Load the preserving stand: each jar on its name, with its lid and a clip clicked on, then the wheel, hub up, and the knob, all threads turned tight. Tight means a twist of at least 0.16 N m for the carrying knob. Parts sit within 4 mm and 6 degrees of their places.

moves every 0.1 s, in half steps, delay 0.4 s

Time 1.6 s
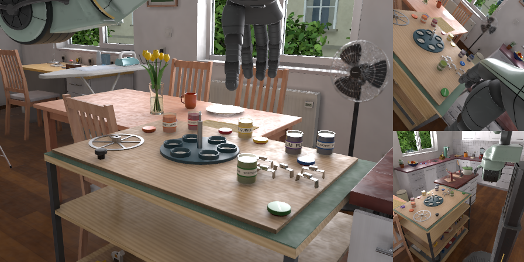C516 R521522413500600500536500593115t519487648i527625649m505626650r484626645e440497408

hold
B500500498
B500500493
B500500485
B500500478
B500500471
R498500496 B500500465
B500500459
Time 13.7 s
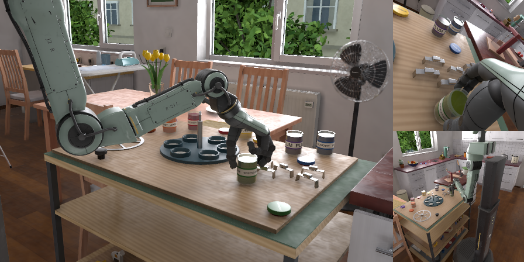C516 R538596510500600500594500533062t520516649i531596650m508597650r487548580e434562464

Rt500504500i500498500m500498500r500500499
Rt501514498i499494499m500495498r500500497
Rt501523496i499490498m500492497r500500496
Rt501524495i499490498m500491497
R498500504t501524495i499488498m500488497r500500496
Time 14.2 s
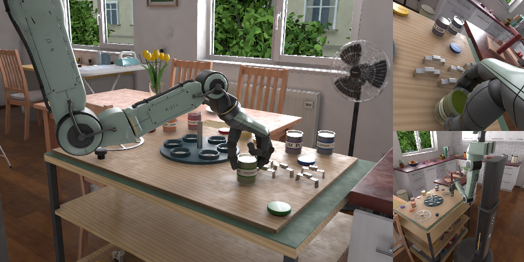C516 R538597510500600500594500533053t520519649i531591650m508590650r487548580e434562464

R491494515500502500500
R482488531500504500500r500500497
R472478550500506500500r500500497
R461470567500506500500
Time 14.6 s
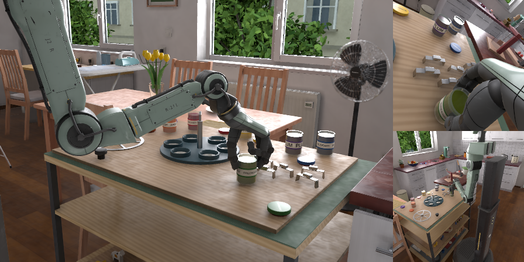C516 R538597510500600500594500533049t520521649i531590650m508590649r487548576e434562464

R457468575500508500500r500501497
R454468579500508500500
R454468579500508500500r500501497
R454470579500508500500
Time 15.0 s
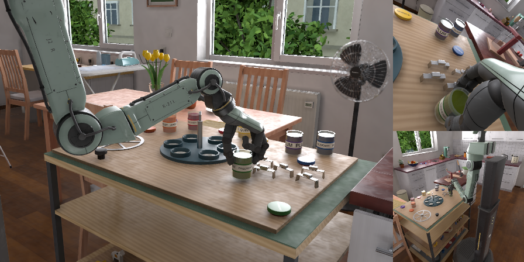C516 R534595517500600500595500530049t519521648i531590650m508590650r487548573e433562465

R456474577500508502500t502523496r499501498
R459482573502508502500
R463492562502508500500r500502499
R472504548
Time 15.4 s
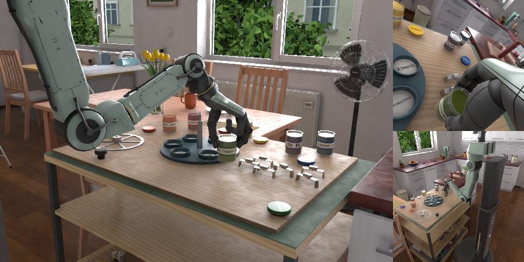C516 R524588534500600500597500524049t519521648i531590650m508590650r487549570e433561471

R484510529500502500500
R491514511
R498508504
hold
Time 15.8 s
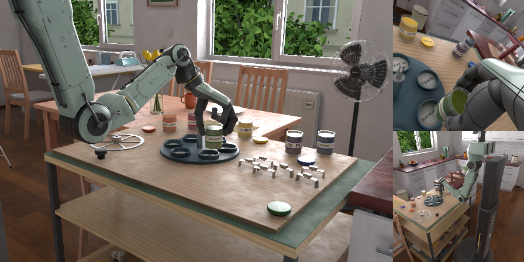C516 R514584550500600500598500518049t520521649i531589650m508590650r486551568e434560479

hold
hold
R498504498
R498512496
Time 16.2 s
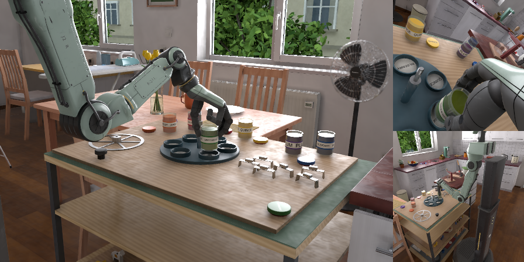C516 R512587554500600500599500517049t520521649i531589650m508590650r487552567e434559480

R498518496
R500520498
R500520500
R500518500t501518497i499491499m500491498
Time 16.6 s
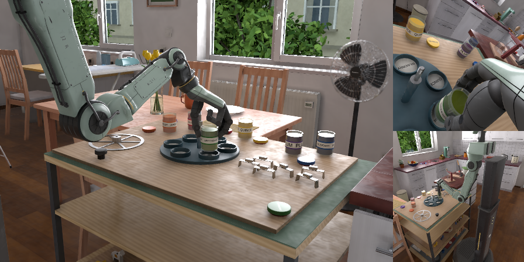C516 R512588554500600500599500517049t520521649i531589650m508590650r487552567e434559480

R500512500t500506499i500497499m500497499
R500506500t500499500i500501500m500501500
hold
R498504500t500499500i500501500m500501500
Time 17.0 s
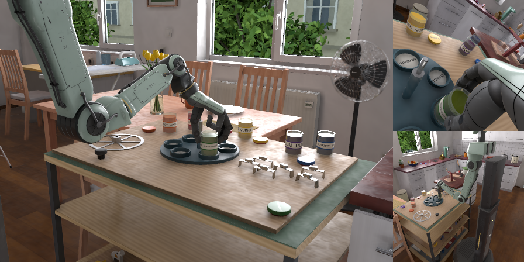C516 R512593554500600500599500517049t520521649i531589650m508590650r487552567e433560479

Ri500501500
Rt500497500i500503500m500503500
R500502500t500494500i500507500m500507500r500499504
Rt500491500i500509500m500510500r500498506
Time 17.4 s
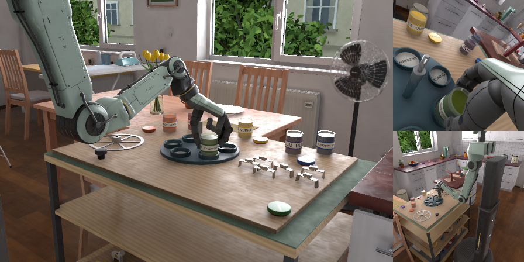C516 R512594554500600500599500517053t520519649i531591650m508591650r487552567e432560478

Rt500494500m500507500r500499506
R500496500r500499507
R500480500r500499506
R502458500r500498505
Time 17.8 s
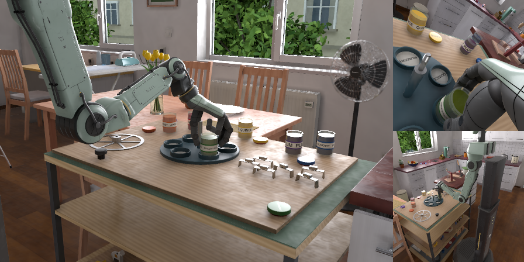C516 R512595554500600500599500517062t520515649i531596650m508596650r487551569e432560478

R506432500r500499503
R516416503
R538416507500496496500
R559426512501494492500
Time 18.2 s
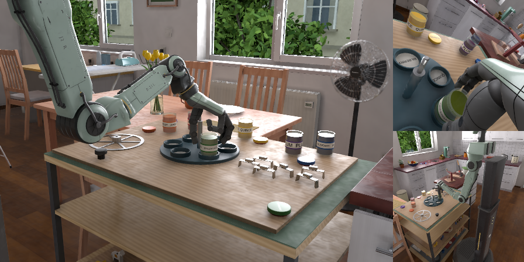C516 R512592554500600500599500517071t520511649i531601650m508601650r487549577e433560478

R577442516503492490500
R587458516503492490500
R591466517503492490500
R593466519503490488500
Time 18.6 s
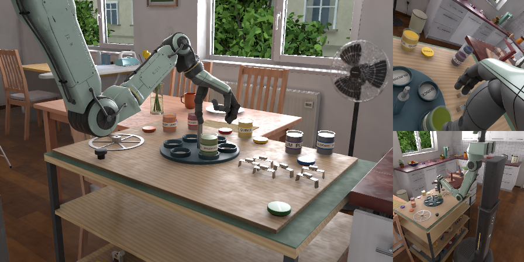C516 R518574555503600500598497519071t520510649i531601650m508601650r487548579e438557484

R593468517503490486500
R593470517505492486500
R593470517505492486500
R593468519505490488500
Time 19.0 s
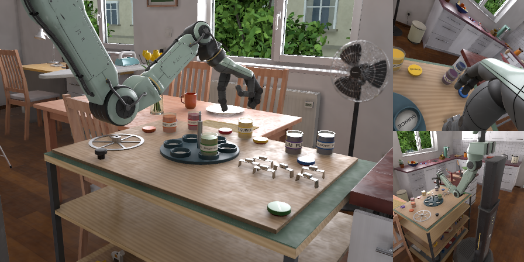C516 R538564559510600502596490525071t520511649i531601650m508601650r487548579e449552491

R593468517505490488500
R593470517505490486500
R593470519507490486500
R593468517507492486500
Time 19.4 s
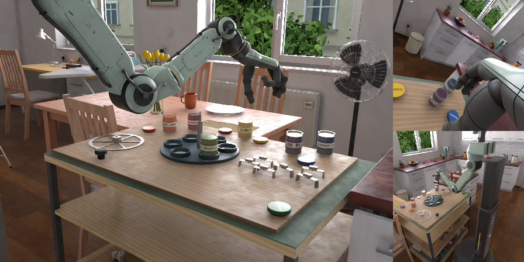C516 R559557563518598506593481531071t520511649i531601650m508601650r487548579e461545495

R593468517507492488500
R591470519507490488500
R591470517507490486500
R587474516507492488500
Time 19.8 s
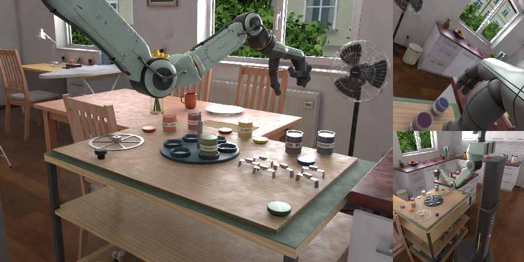C516 R580550567526596511588472538071t520511649i531601650m508601650r487548579e473535498

R575480513505494490500
R559488512505494490500
R539500509
R522508504504498496500
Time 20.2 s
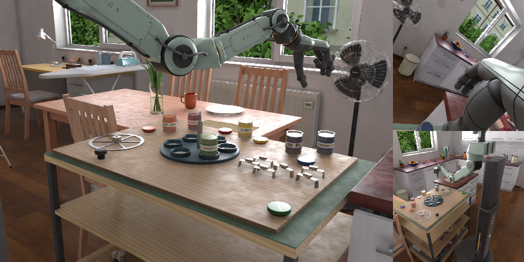C516 R601543571532593516583464542071t520511649i531601650m508601650r487548579e486522501

R508508503
hold
R500500502
hold
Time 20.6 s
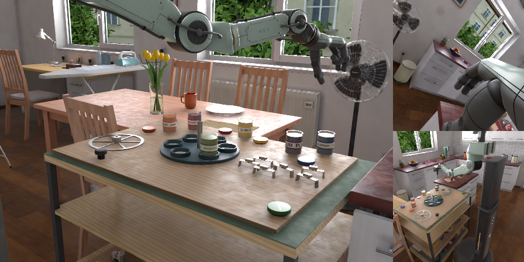C516 R613541574536591520580459544071t520511649i531601650m508601650r487548579e495507502

hold
hold
R500506500e500508500
R500518500e500518500
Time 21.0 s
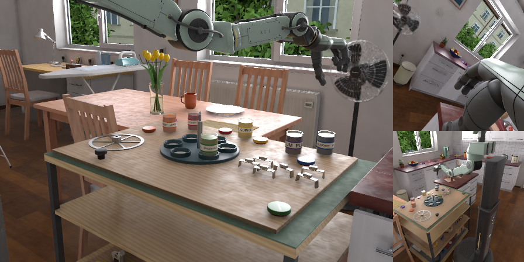C516 R614542574537591521579458544071t520511649i531601650m508601650r487548579e496506502

R500530500e500530500
R500540500e500538500
R500548500e500542500
R500550500e500542500
R500544500e500542500
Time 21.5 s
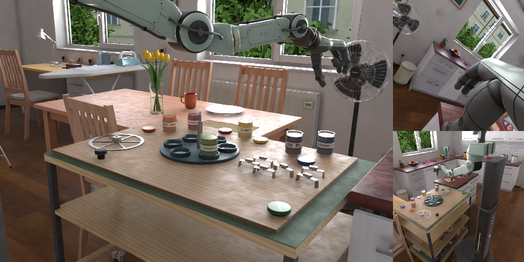C516 R613544574537591521579458544071t520511649i531601650m508601650r487548579e496508502

R498542500e500542500
R498538500e500540500
R500538500e500538500
R500536500e500538500
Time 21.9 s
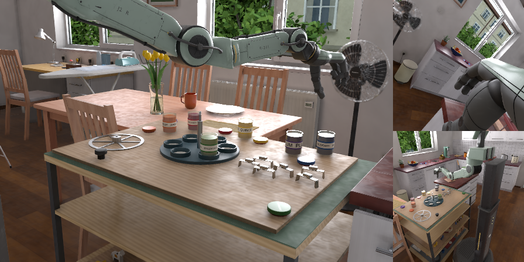C516 R614554574537591521579458544071t520511649i531601650m508601650r487548579e496517502

R500536500e500538500
R500538500e500538500
R500538500e500538500
R500536500e500538500
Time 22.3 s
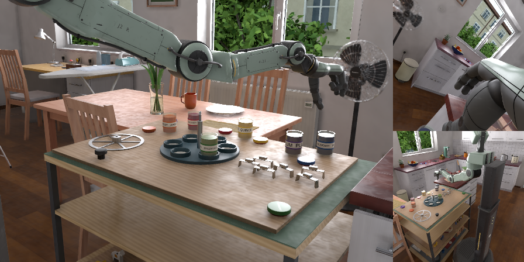C516 R613563574537591521579458544071t520511649i531601650m508601650r487548579e496526502

R500536500e500538500
R500536500e500538500
R500538500e500538500
R500534500e500538500
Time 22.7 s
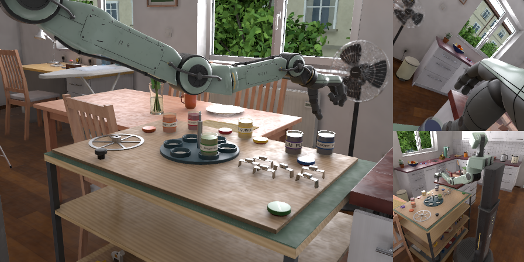C516 R613572574537591521579458544071t520511649i531601650m508601650r487548579e496535502

R500524500e500536500
R500510500e500522500
hold
hold
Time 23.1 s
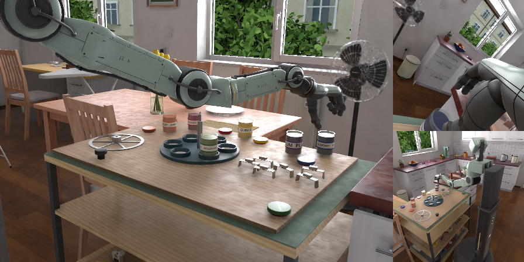C516 R614580574537591521579458544071t520511649i531601650m508601650r487548579e496543502

R498502500
hold
hold
R498512500
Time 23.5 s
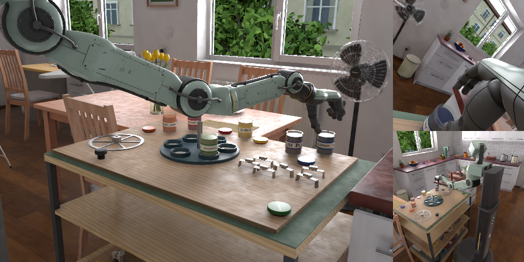C516 R614583574537591521579458544071t520511649i531601650m508601650r487548579e496548502

R494526500
R494540500
R498546502t500501500i499499500m500499500
R498544500t500504500i499495500m500496500
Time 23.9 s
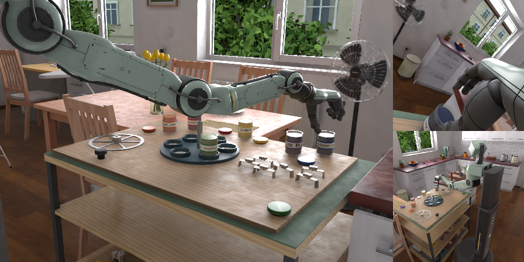C516 R613583574537591521579458544071t520511649i531601650m508601650r487548579e496548502

R498534500t500505500m500495500
R500524500t500505500i500495500m500495500
R500514500t500504500i500495500m500495500
Rt500504500i500495500m500495500
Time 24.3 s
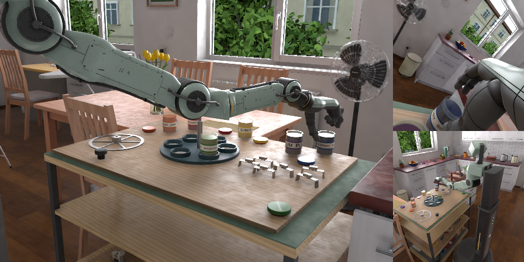C516 R613591574537591521579458544071t520511649i531601650m508601650r487548579e495550502

Rt500504500i501500500m500501500
Rt500502500i500499500m500499500
Rt500510499i500495500m500495499r500500498
R500502500t501518498i499489499m500489498r500500496
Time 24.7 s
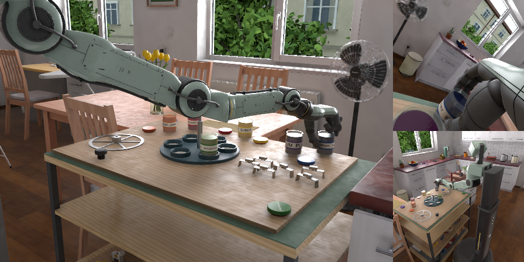C516 R613597574537591521579458544061t520516649i531595650m508596650r487548579e496549502

Rt501522496i499488498m500487497
Rr500500496
Rt501523496i499487498m500486497r500500497
Rr500500497
Rr500501497
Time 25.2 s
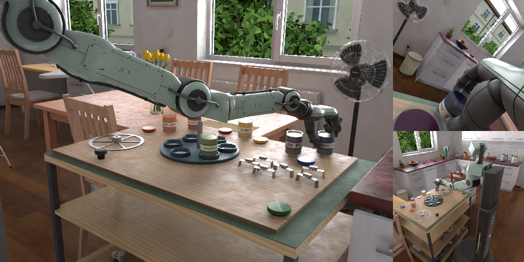C516 R613597574537591521579458544056t520519649i531593650m508595650r487548577e496549502

hold
Rt502523496r500501497
hold
Rr500501497
hold
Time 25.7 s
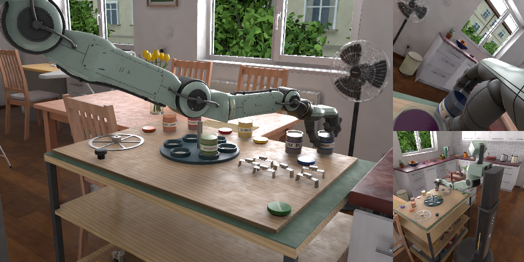C516 R613597574537591521579458544054t520519649i531592650m508594650r487549572e496549502

hold
R498488500r500501499
R498470502
R491440507500498498500
R479414515500494498500t502525496i498490499m499489498
R460414523500490500500
R444426530500486500500
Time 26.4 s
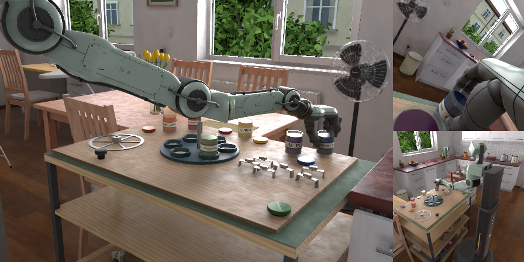C516 R612596574536591521579458544054t520519649i531591650m508593650r487551568e495550502

R429448535500484500500
R417464536500482500500
R407484533500478502500
R406496529500478502500
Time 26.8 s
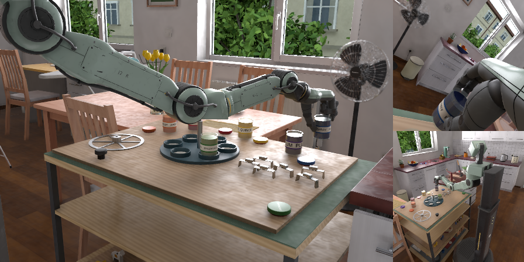C516 R608581577536591522577458548054t520519649i531591650m508593650r487551567e493553502

R404504525500478500500
R402508521500478500500
R403510517500478502500
R403508515500478502500
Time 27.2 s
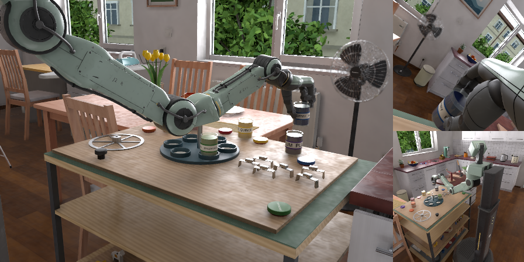C516 R589573585533591527570458558054t521519649i530592650m507593650r487551567e485563503

R403510513500478502500t500524495
R401510511500478502500
R401512509502478502500
R401514509502478502500
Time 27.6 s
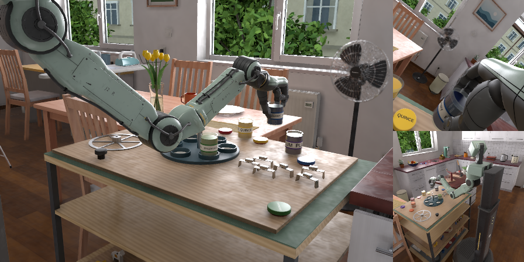C516 R568575589528591532559458569054t521518649i530591650m507593650r487551567e476574501

R405518507500478502500
R409520508500480502500
R423524507500482500500
R439526506500486500500
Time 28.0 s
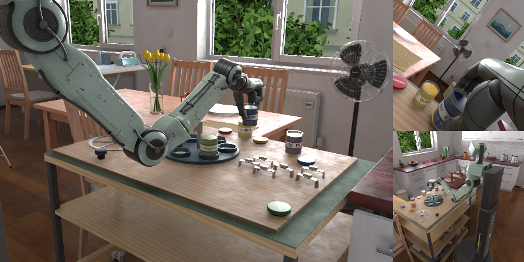C516 R546577592523591536547457577054t520518649i530591650m507593650r487551567e466582498

R460526503500490502500
R480522501
R492512499
hold
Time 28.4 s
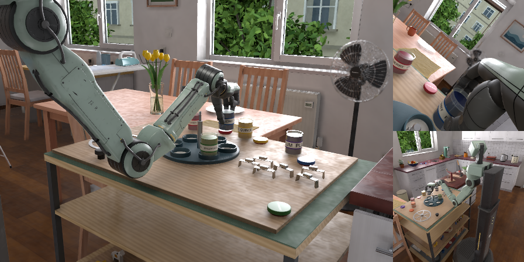C516 R526582594517591539535458583054t520518649i530591650m507593650r487551567e457589494

R500500500
hold
hold
R500502498
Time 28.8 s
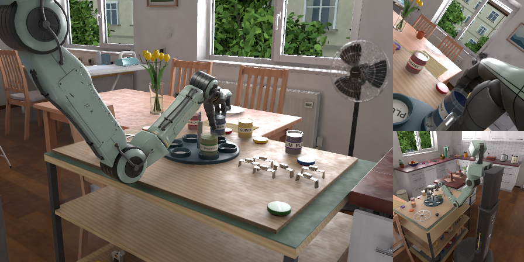C516 R520587594515591539532458585054t520518649i530591650m507593650r487551567e453592492

R498506498
R498514498
R500518500
R500520500
R500520500t499522496i499490499m501490498
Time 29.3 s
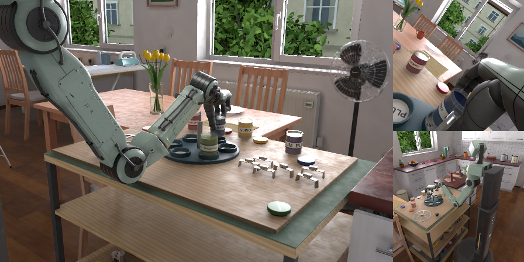C516 R520587594515591539532458585054t520518649i530591650m507593650r487551567e453592492

R498514498t500510499i500496499m500496499
R500506498t501500500i500501500m499500500
R500504500t501500500m499501500
R500506500t500499500i500501500
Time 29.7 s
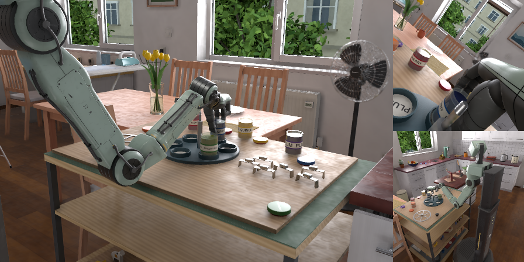C516 R520591594515591539532458585054t520518649i530591650m507593650r487551567e452593491

Rm500501500
Rt500498500i500501500m501501500
Rt500495500i500505500m501505500r500499502
Rt500492500i500509500m501508500r500498506
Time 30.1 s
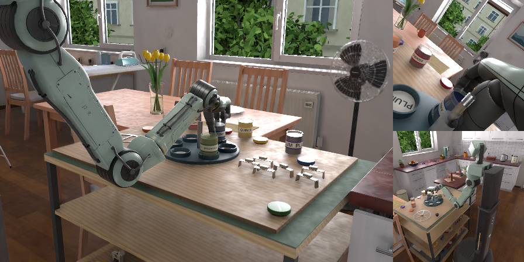C516 R520594594515591540532458585058t520517649i531593650m507594650r487551567e451593490

Rt500495500i500507500r500499506
Rt500499500i500503500m500502500r500499507
R500484500r500499506
R500462500r500499505
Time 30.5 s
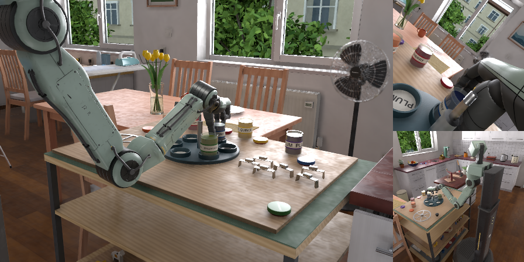C516 R520594594515591539532458585062t520515649i531595650m508596650r487551568e451593490

R504434500r500499503
R512414501498502502500r500500502
R539426509490508505500
R571456521479516509500
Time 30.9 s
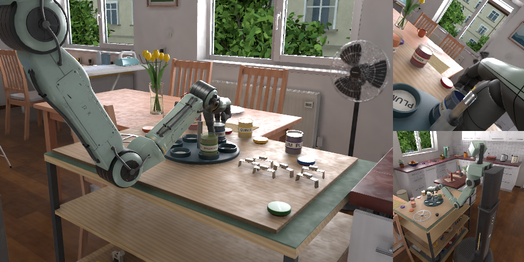C516 R520593594515591539532458585072t520510649i531602650m508602650r487549576e451593490

R578484536475520510500
R567502549477520510500
R552510554481520511500
R542510553483518509500
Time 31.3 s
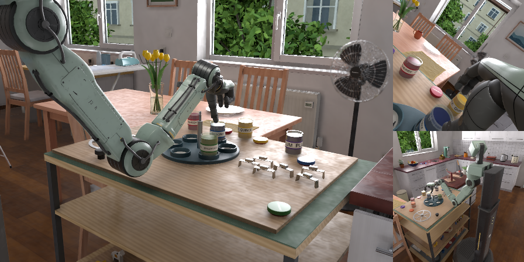C516 R524577594514592536535461585071t520511649i531602650m508601650r487548580e459586498

R534510551485516507500
R530512550487514507500
R527514544487512507500
R521512540490510505500
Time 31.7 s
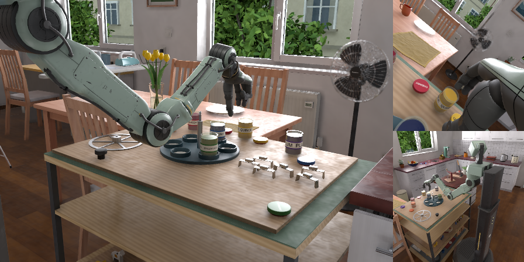C516 R539577603509598517551480584071t520511649i531602650m508601650r487549580e470570512

R518514535494510506500
R514516527496508504500
R511518519496504502500
R505514510
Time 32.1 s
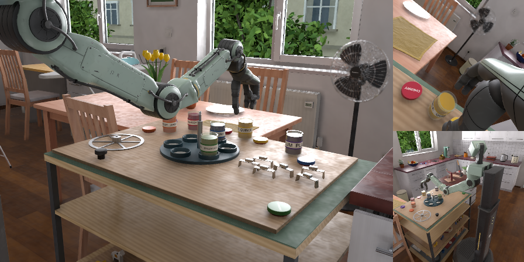C516 R546579613503600505560494580071t520511649i531602650m508601650r487549580e476553523

hold
hold
hold
R498516500
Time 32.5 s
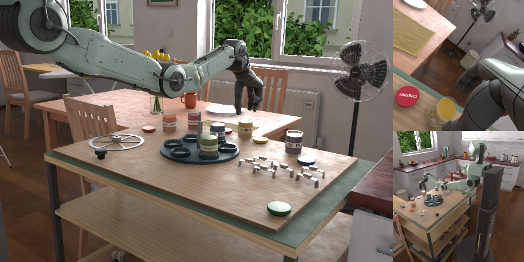C516 R549583619499600500565501576071t520511649i531602650m508601650r487549580e478540529

R498532500
R500544500
R500546500t499501500i500499500m500498500
R500540500t499504500i500495500m500495500
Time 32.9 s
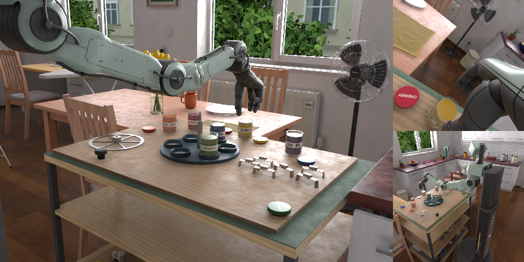C516 R549583620500600500565500576071t520511649i531602650m508601650r487549580e478540529

R500530500m500495500
R500518500t500504500i500495500m500495500
R500510500t500504500i500495500m500495500
R500504500t500504500i500495500m500495500
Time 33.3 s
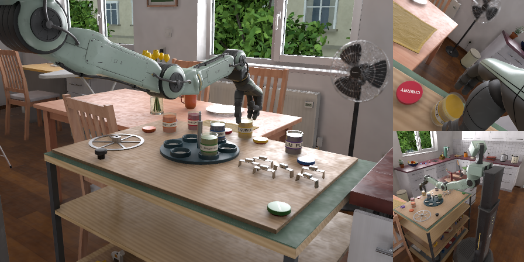C516 R549592620500600500565500576071t520511649i531601650m508601650r487549580e478543528

R500502500t500504500i500495500m500495500
Rt500504500i500495500m500495500
Rt500504500i500495500m500494500
Rt500499500i500495500m500500499
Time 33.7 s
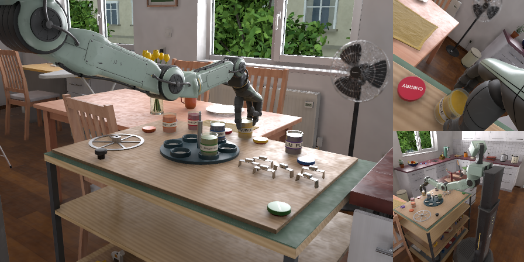C516 R549597620500600500565500576060t519515649i531595650m508595650r487549580e477543528

Rt500505499i500498499m500498499
Rt501515498i499495499m500494498r500500497
Rt502524496i499491498m500489497r500500496
R500496498t502524496i499489498m500489497
